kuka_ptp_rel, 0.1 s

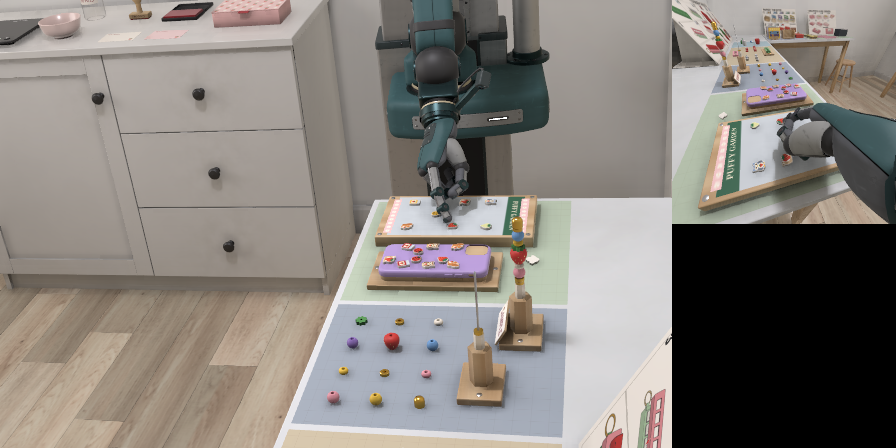R joints -2 10 141 -19 57, 526 49 27, 35 51 -78, 76 -65 -8, 0, tips 33 78 95, 29 110 122, 5 40 64. Torso joints 472. Camera 1908 85 733, -87 -16 -46, -11 99 -12

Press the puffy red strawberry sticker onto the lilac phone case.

PTP_REL {A1 0.10, A2 -0.46, A3 -0.91, A4 2.83, A5 -3.14}
